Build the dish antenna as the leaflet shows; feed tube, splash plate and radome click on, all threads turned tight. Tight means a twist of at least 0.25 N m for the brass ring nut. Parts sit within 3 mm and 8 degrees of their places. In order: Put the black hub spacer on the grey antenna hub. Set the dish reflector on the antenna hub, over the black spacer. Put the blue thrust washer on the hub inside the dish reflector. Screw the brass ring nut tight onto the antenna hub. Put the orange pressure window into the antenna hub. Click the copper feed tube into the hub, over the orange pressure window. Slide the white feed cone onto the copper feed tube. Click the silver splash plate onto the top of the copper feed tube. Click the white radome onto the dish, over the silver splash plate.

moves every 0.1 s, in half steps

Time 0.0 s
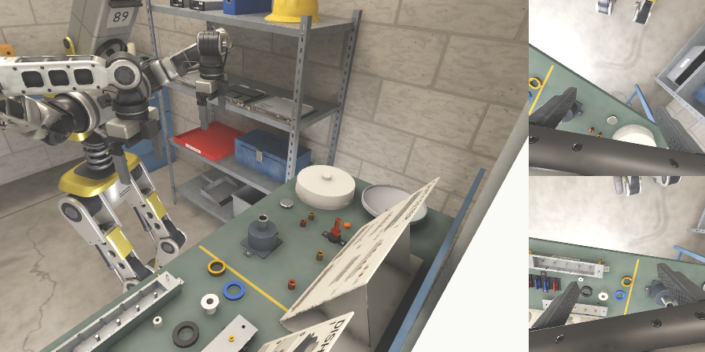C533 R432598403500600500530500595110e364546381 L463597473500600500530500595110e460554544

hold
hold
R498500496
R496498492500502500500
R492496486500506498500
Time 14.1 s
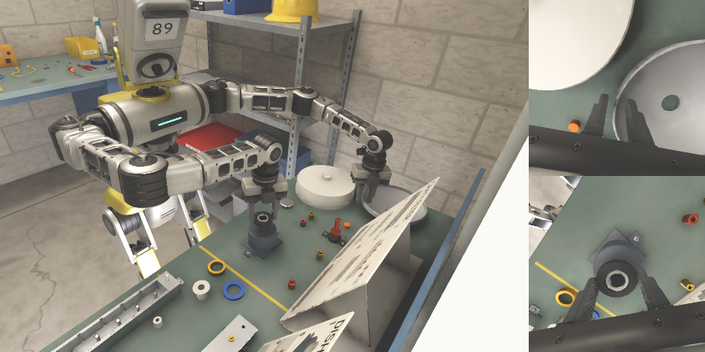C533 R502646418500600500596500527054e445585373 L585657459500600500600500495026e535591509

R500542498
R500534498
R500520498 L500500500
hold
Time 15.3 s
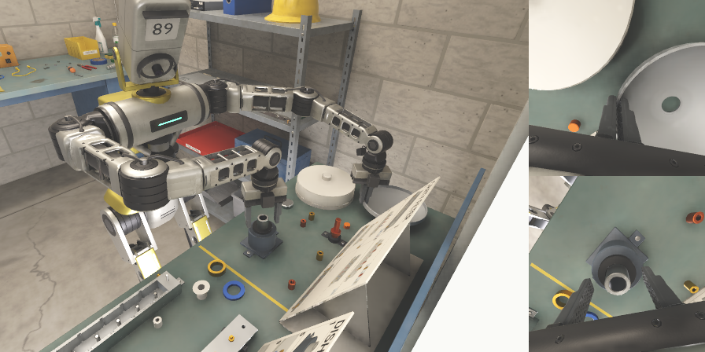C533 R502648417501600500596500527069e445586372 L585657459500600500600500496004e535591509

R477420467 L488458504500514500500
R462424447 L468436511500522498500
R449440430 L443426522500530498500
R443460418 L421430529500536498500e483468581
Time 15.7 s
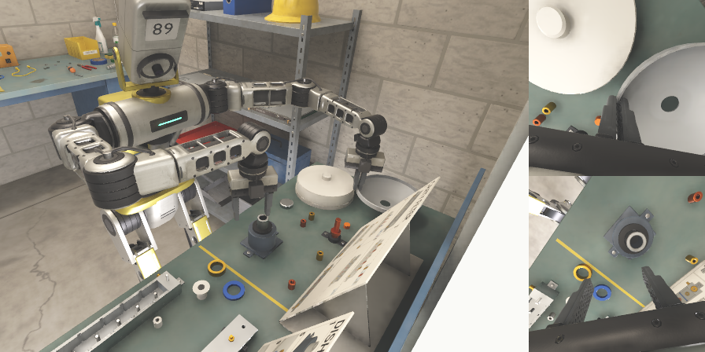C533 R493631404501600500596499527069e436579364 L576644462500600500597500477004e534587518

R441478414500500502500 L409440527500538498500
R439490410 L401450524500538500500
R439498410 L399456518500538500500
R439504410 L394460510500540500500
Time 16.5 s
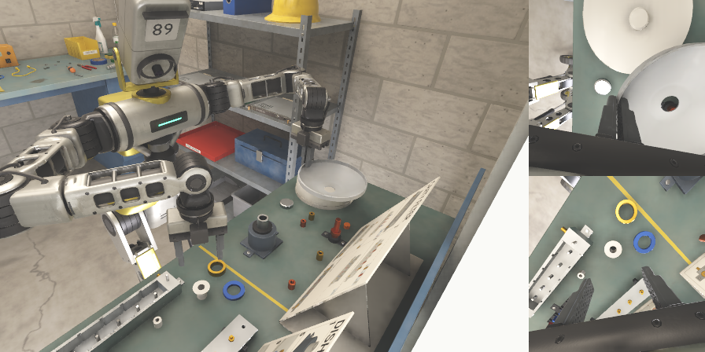C533 R467633366500600500596500527069e399581347 L532628465500600501569500428004e527582536

R441522412 L395478462498538500500
R447522422 L398482452500538500500e518472445
R456520438 L402488443500538500500e521472427
R473514459 L406496437498538500500e519474413
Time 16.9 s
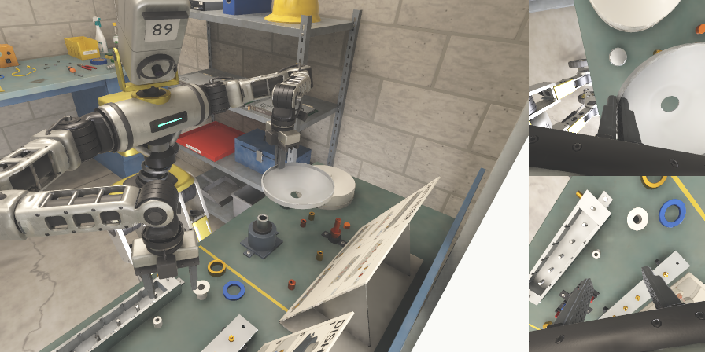C533 R457636352500600500596500527069e385584346 L514625456501600501549501413004e531577525

R487506480 L412504431498538502500e517480401
L426514437498534500500e511486408
L446524450498528500500
L469524469498518500500
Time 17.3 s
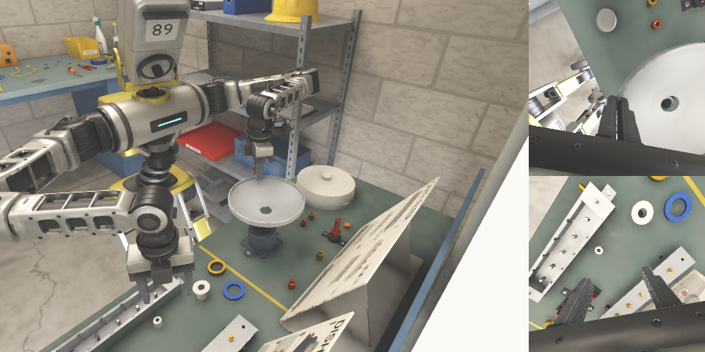C533 R455637350500600500596500527069e383585346 L498628444500600501526501403004e533574506

R502498502 L490512486
hold
L500500500498500500500
hold
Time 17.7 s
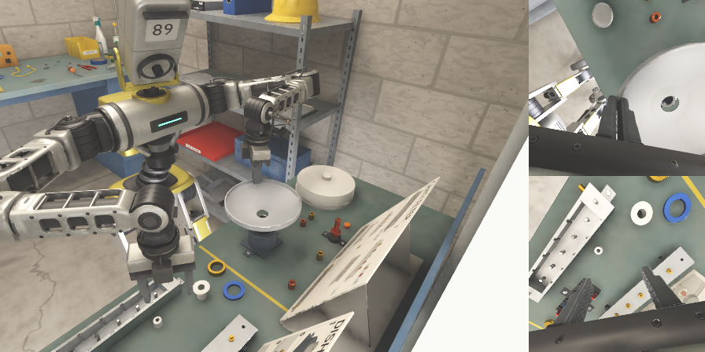C533 R456637350500600500596500527069e384585346 L496630442500600501523501403004e533575503

L500502500496500500500
L504508500
L504516500
L502520498
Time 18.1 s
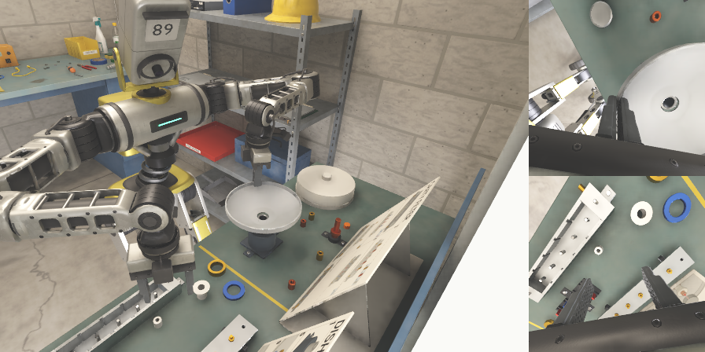C533 R456637350500600500596500527069e384585346 L497632442500600500523500403004e534576504

L500524498
L500528500
L500528500
L500524500
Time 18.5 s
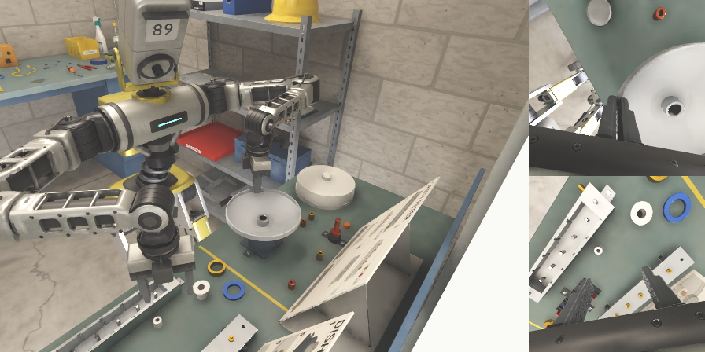C533 R456637350500600500596500527069e384585346 L497638442500600500523500403004e534579503

L500516500
hold
hold
hold
L500502500502500500530
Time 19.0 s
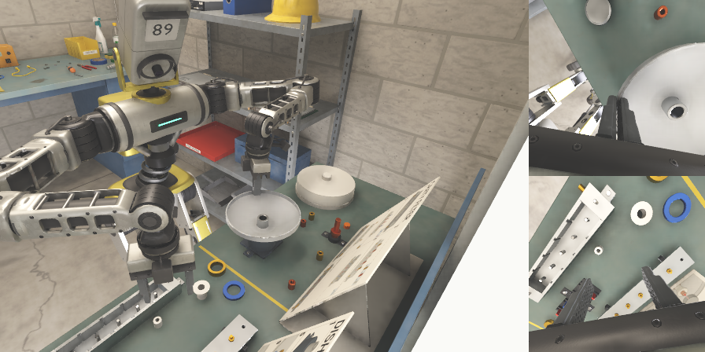C533 R456637350500600500596500527069e384585346 L497640442500600499523499403004e534581504

hold
hold
hold
R508506508500496500500 L502484500
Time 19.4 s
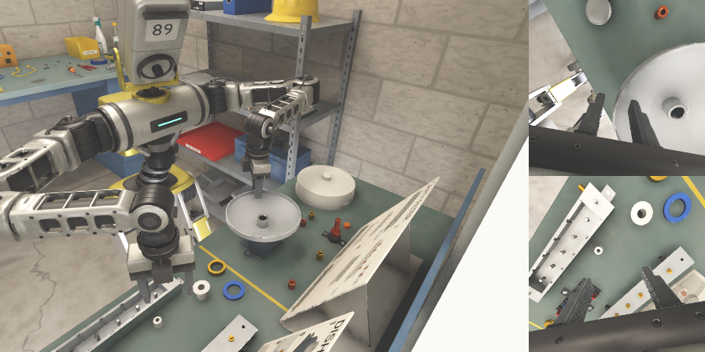C533 R456637350500600500596500527069e384585346 L497640442500600500523500403034e534581503

R525518521500488500500 L506456500500496500500
R543534536500478500500 L530446497500488500500
R558544550500470500500 L568460496500480500500e497482532
R564548556500468500500 L598486495500476500500e497494536
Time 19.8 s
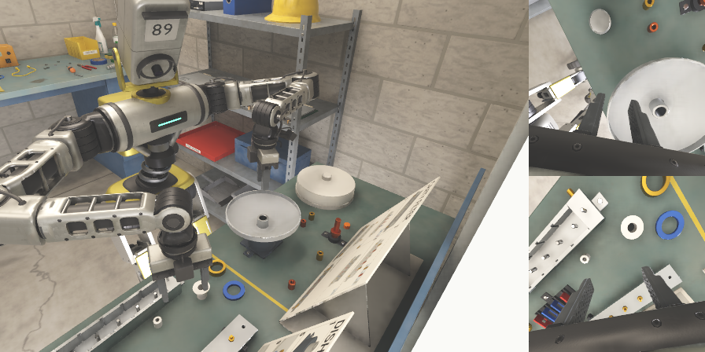C533 R464643357500600500591500540069e393587346 L504631441500600500530500405034e534577507

R566550558500466500500 L608512496500474500500
R566552558500466500500 L606528496500474500500
R566550558500466498500 L604538494500474498500
R558544550500470498500e569518522 L602544494500476498500
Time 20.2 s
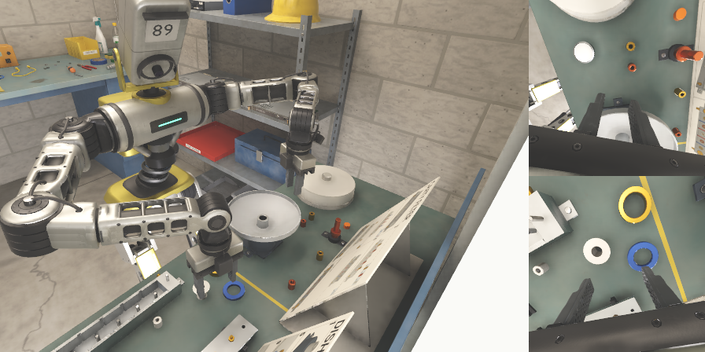C533 R478654369500600500579500562069e409592349 L526636440499600500548500412034e534580512

R545534540500476498500e555512520 L602548494500476498500
R531522525500486498500e537510515 L600550494498474498500
R512512512500494500500e512506506 L598554495498474500500
R502502502e500500500 L598554495500474500500
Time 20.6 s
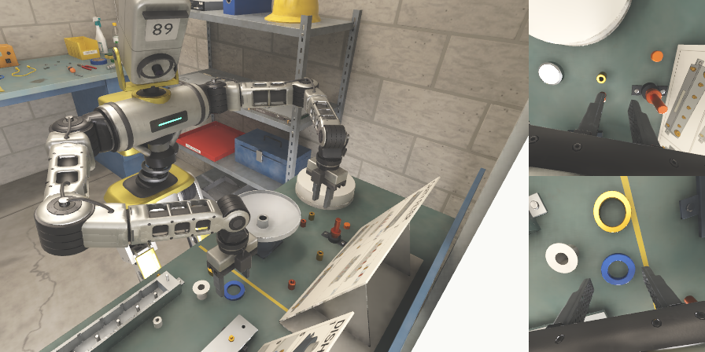C533 R485660375500600500570500571069e417594352 L548646439499600500564500423034e535585510

L596556493500476498500
L586552493500478498500
L568542494500482498500
L544526496500488498500
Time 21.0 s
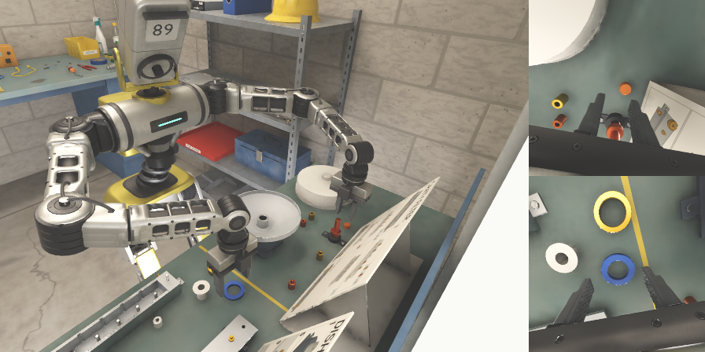C533 R485660375500600500570500571069e417594352 L565656438499600500575501433034e535591502

L518512497
L504502498
hold
hold
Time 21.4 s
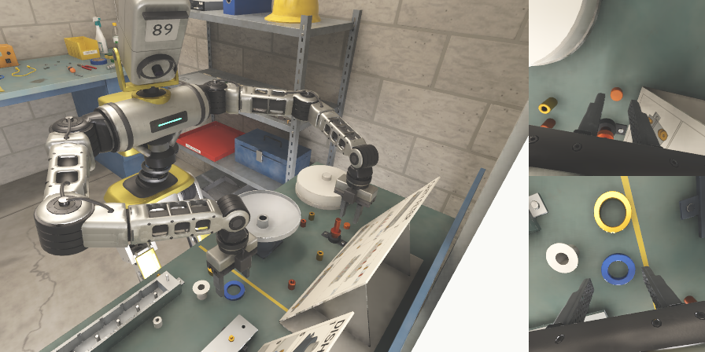C533 R485660375500600500570500571069e417594352 L569658438500600500577500436034e535592501

R500516502
R502530504
R502534504
R500528500
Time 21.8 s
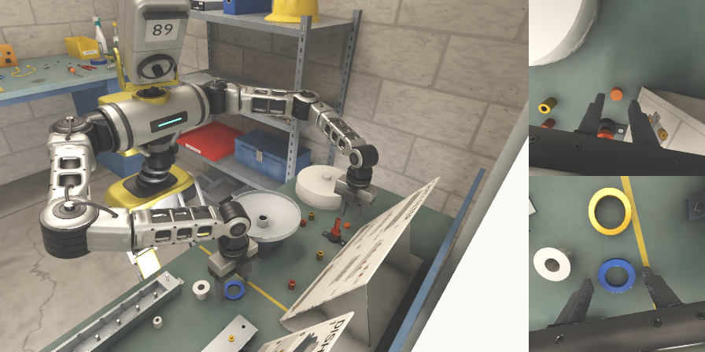C533 R485665376500600500571500571069e418596352 L569658438500600500577500436034e535592501

R500516500
hold
hold
hold
R500500500500500500460
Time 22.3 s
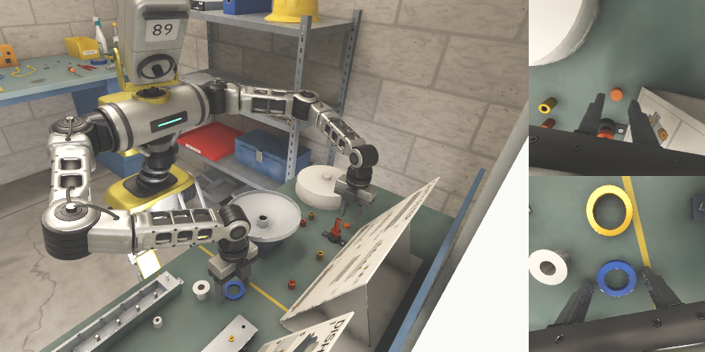C533 R485666376500600500571500571069e418597353 L569658438500600500577500436034e535592501

R500500500500500500460
R500500500500500500460
R500500500500500500490
R500498500500500500490
R500496500500500500490
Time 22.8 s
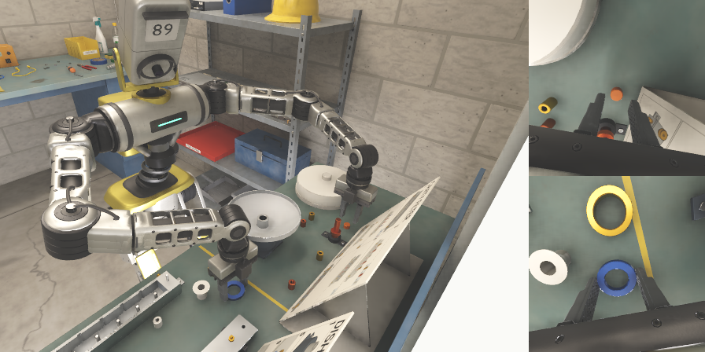C533 R485666376500600500570500571052e418597353 L569658438500600500577500436034e535592501

R500482500
R500462500
R500438500
R498416500
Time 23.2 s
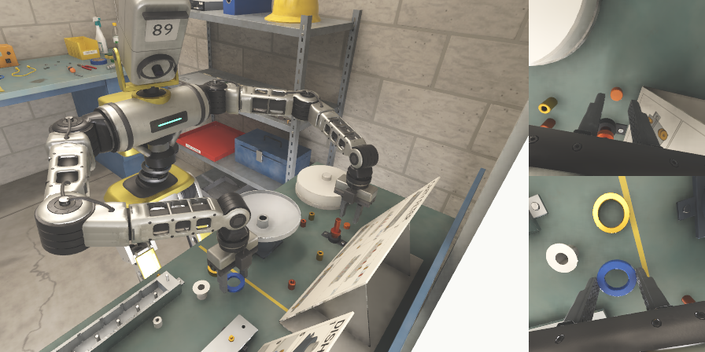C533 R485656376500600500571500571052e418594352 L569658438500600500577500436034e535592501

R500400502
R502398508
R509406524
R520422549
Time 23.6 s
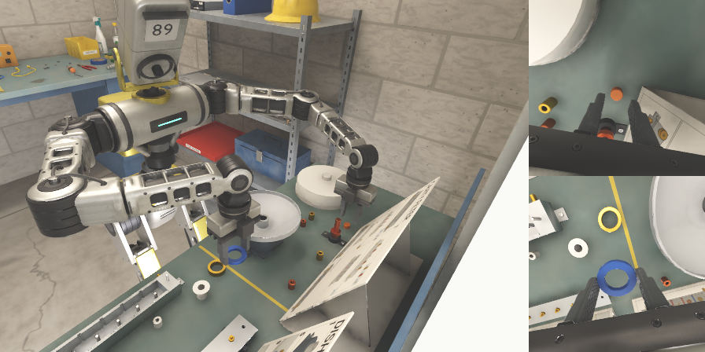C533 R486636379500600500571500571052e418584352 L568658438500600500577500436034e535592501

R529444571
R535468585e557474536
R537488591
R537506593
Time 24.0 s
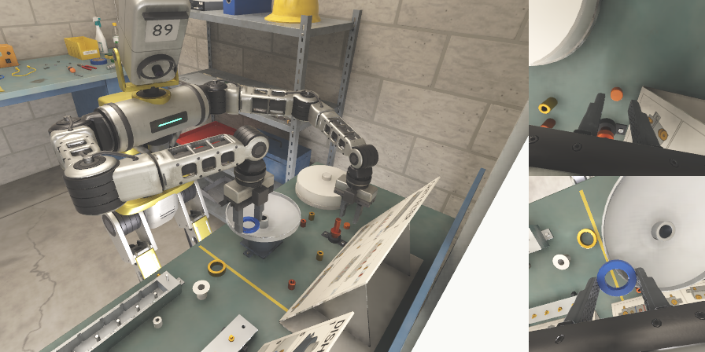C533 R494630397500600500571501571052e430579360 L569658438500600500577500436034e535592501

R537520593
R537530591
R531536577
R520538553
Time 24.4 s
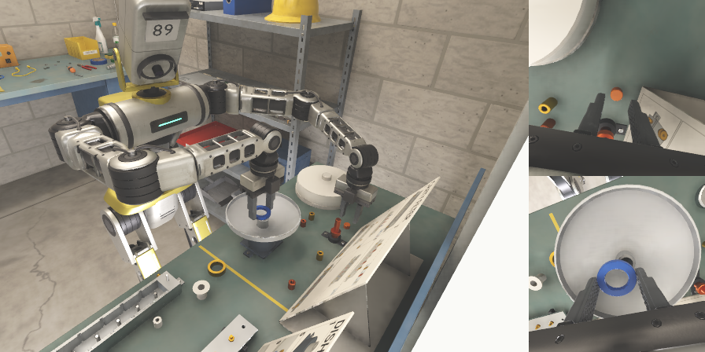C533 R500635414499600499570501571052e443581370 L569658438500600500577500436034e535592501

R513530530
R504514512
hold
hold
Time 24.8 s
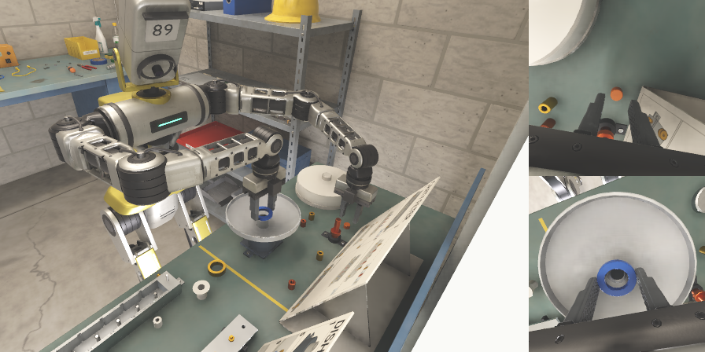C533 R502639418500600500571500571052e445583373 L569658438500600500577500436034e535592501

hold
R502506500
R502512498
R502518498
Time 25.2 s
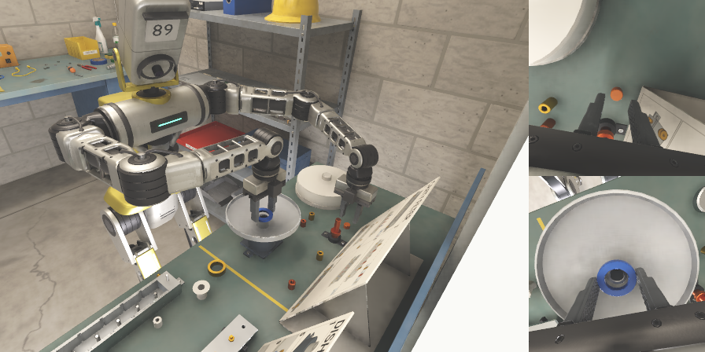C533 R502641417500600500570500571052e445584373 L569658438500600500577500436034e535592501

R502522498
R500534500
R500542500500500500500
R502530498
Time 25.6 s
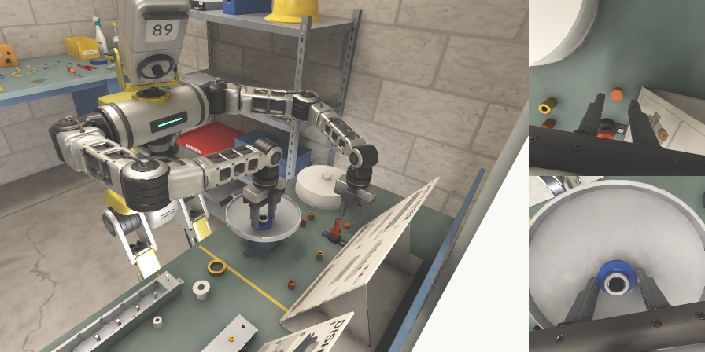C533 R502647418500600500570500571052e446587373 L569658438500600500577500436034e535592501

R500510498
hold
hold
R500502498500500500510
R500502498500500500507
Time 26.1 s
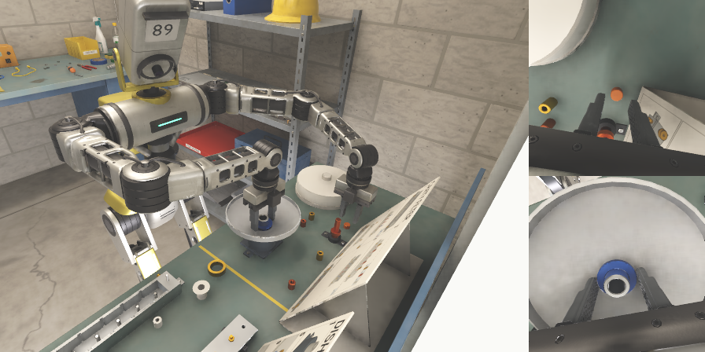C533 R502648417500600500570500571061e446588373 L569658438500600500577500436034e535592501

hold
hold
R496486502500496500500
R486460504500490500500
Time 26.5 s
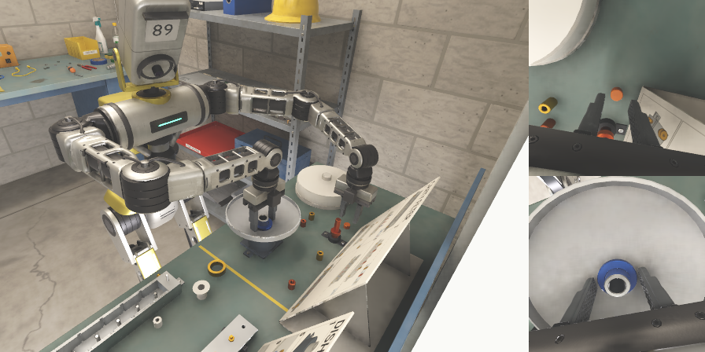C533 R502647417500600500570500572059e445587373 L569658438500600500577500436034e535592501

R466436509500482500500
R440426514500472500500
R422428511500466500500
R412434503500466500500
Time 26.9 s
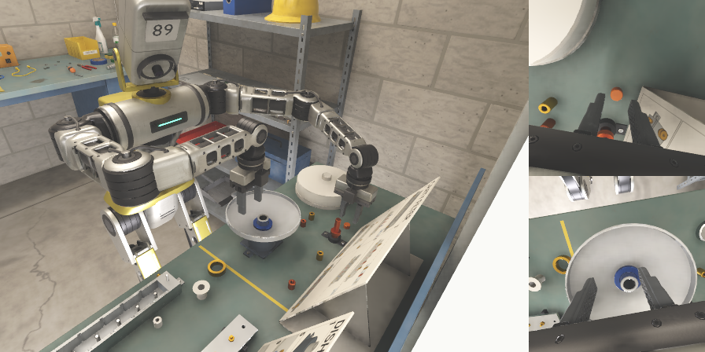C533 R493635420501600500558500582059e440580368 L569658438500600500577500436034e535592501

R411446481500466502500
R416462453500464502500
R435492428500464502500
R461524413500466502500e422522449
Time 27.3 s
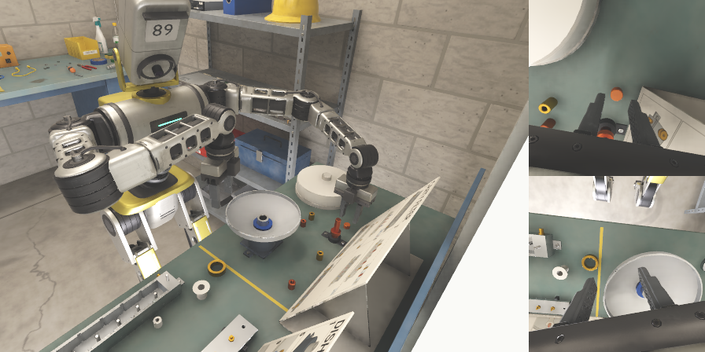C533 R474625411501600500532500595059e426578357 L568658438500600500577500436034e535592501

R485556414500466502500e435534460
R497578426500464500500
R504594444500464500500
R505602460500466500500
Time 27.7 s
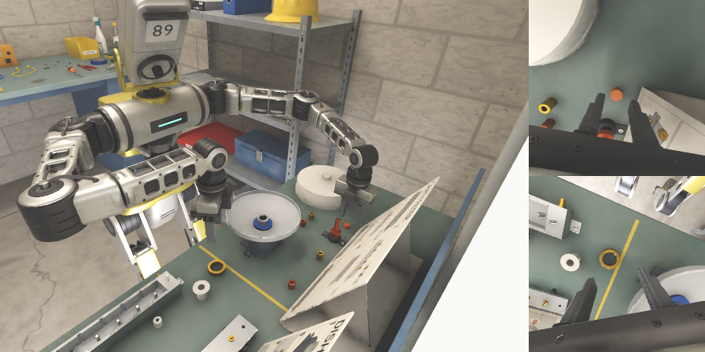C533 R472640395500600501506499600059e415587351 L569658438500600500577500436034e535592501

R503598476500470500500
R502580490498474500500
R502552496498482500500
R502522498
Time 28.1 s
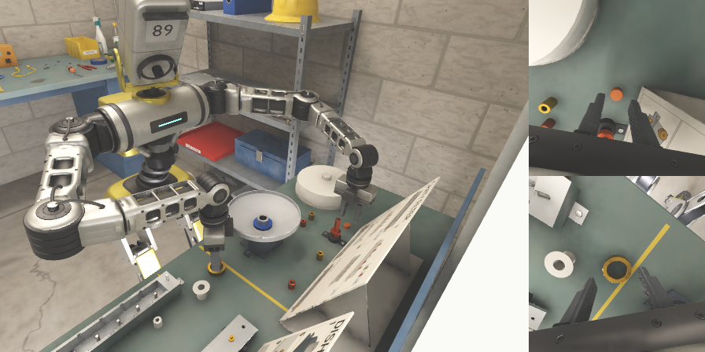C533 R473658392500600500487500599059e414595351 L569658438500600500577500436034e535592501

R500504500
hold
hold
R500518500
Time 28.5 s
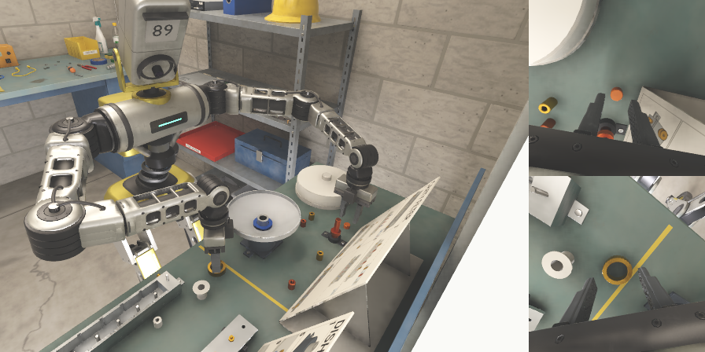C533 R473658392500600500487500599059e414596351 L569658438500600500577500436034e535592501

R500534502
R500540502
R502532502
R500518500
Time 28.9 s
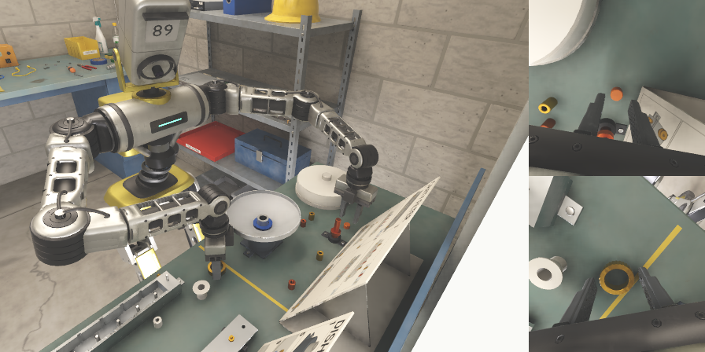C533 R473665392500600500487500599059e414599351 L569658438500600500577500436034e535592501

R500506500
hold
hold
R500500500500500500460
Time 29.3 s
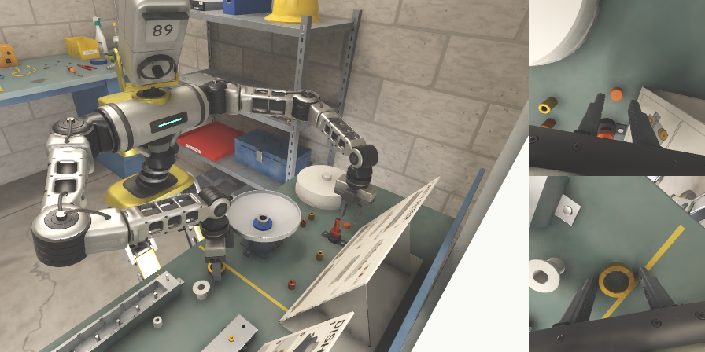C533 R473666392500600500487500599059e414600351 L569658438500600500577500436034e535592501

R500500500500500500460
R500500500500500500460
R500500500500500500490
R500498500500500500490
R500496500500500500490
R500490500
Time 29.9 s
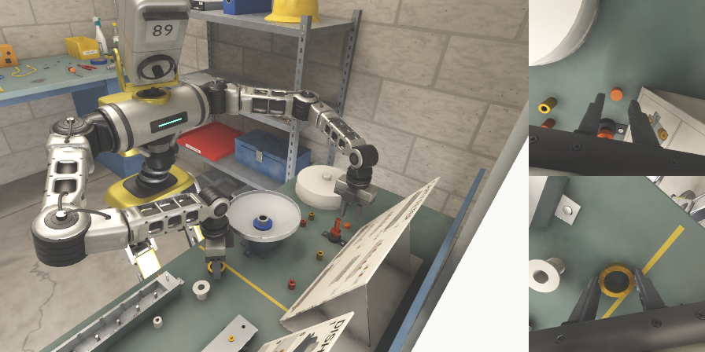C533 R473666392500600500487500599046e414600351 L569658438500600500577500436034e535592501

R500470500500498500500
R500444500500494500500
R502416498500492500500
R502398500500490500500
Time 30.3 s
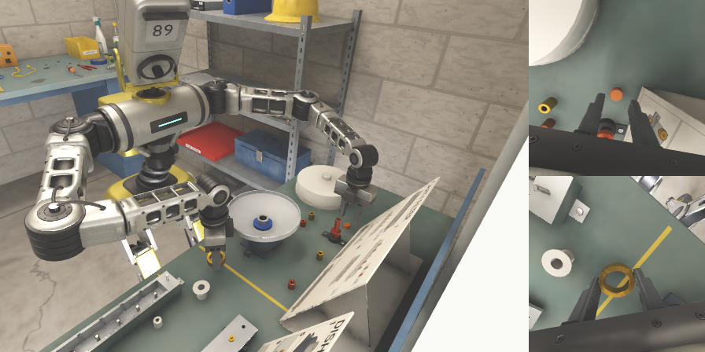C533 R473655392500600500483500599046e414594350 L569658438500600500577500436034e535592501

R506392506500488500500e506442502 Le500502500
R514396513500488500500e518442509 Le498496500
R537414533500488500500
R558438550500488500500
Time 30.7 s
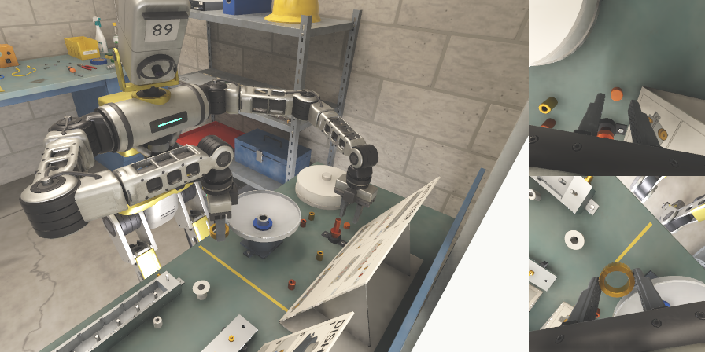C533 R477633395500600500475500597046e419583352 L568658438500600500577500436034e535591501

R574470563500490500500
R580496569500490500500
R581518571500488500500
R574534565500488498500
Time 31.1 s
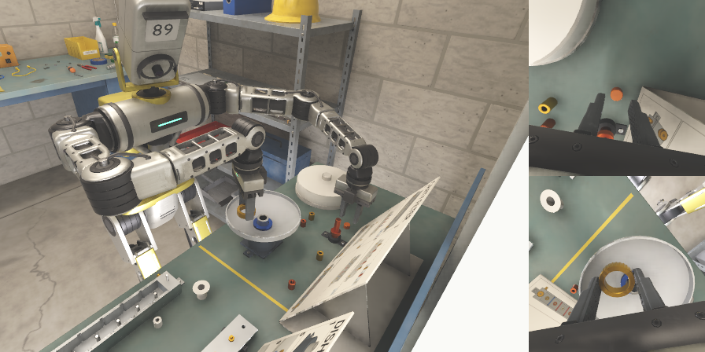C533 R493631410499600500467500594046e437581365 L569658438500600500577500436034e535591501

R558544550500490498500
R539542533500494498500
R521526515
R506510504
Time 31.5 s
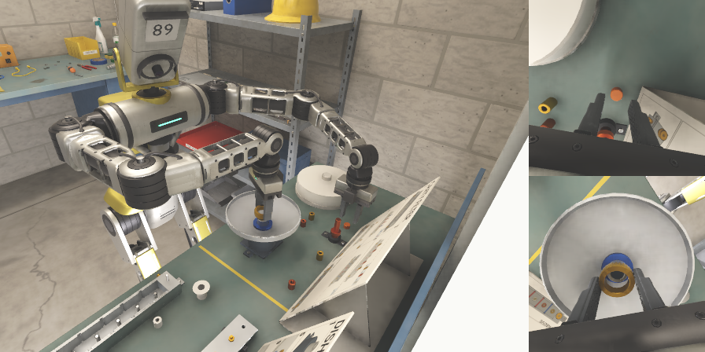C533 R502638417500600500462500593046e445585373 L569658438500600500577500436034e535591501

hold
hold
R500506500
R498512500
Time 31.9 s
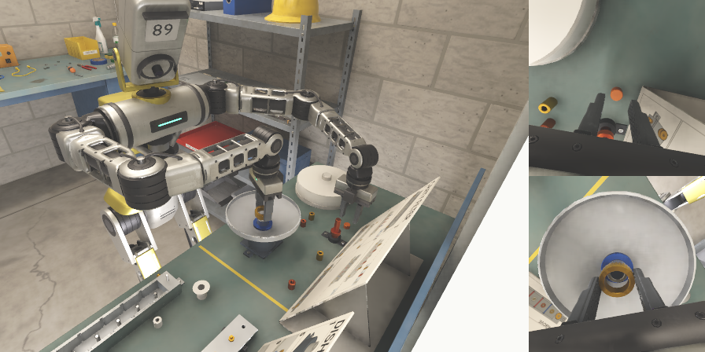C533 R502639418500600500462500593046e445586373 L569658438500600500577500436034e535591501

R498518500
R500522500
R500524500
R500522498
